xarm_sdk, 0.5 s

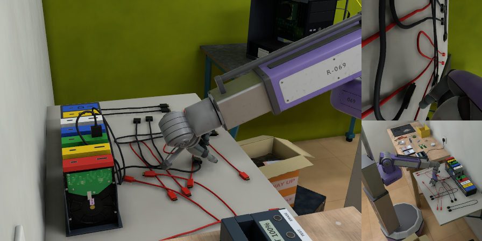R 368 -292 26, -70 21 -68, -26 -97 -3, 18, tips 15 21 122, 15 76 123, 7 33 79, -8 30 71, -18 31 63. Base. Camera 1006 476 604, -52 -74 -43, -82 57 2
arm.set_servo_cartesian([367.9, -291.7, 26.1, -177.6, 46.8, -13.1])
arm.set_gripper_position(167)
arm.move_thumb(15.1, 21.4, 121.9)
arm.move_index(15.0, 76.1, 123.3)
arm.move_middle(6.7, 33.3, 78.8)
arm.move_ring(-8.5, 29.8, 71.1)
arm.move_little(-17.7, 31.0, 63.3)
base.move(0.0, 0.0, 0.0)

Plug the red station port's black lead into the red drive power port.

arm.set_servo_cartesian([373.4, -293.7, 47.9, -177.7, 46.9, -13.2])
arm.set_gripper_position(162)
arm.move_thumb(15.2, 21.6, 122.1)
arm.move_index(15.0, 74.6, 122.8)
arm.move_middle(6.7, 35.5, 86.6)
arm.move_ring(-8.4, 30.6, 76.6)
arm.move_little(-18.0, 32.7, 70.8)
base.move(-0.1, 0.1, 0.0)
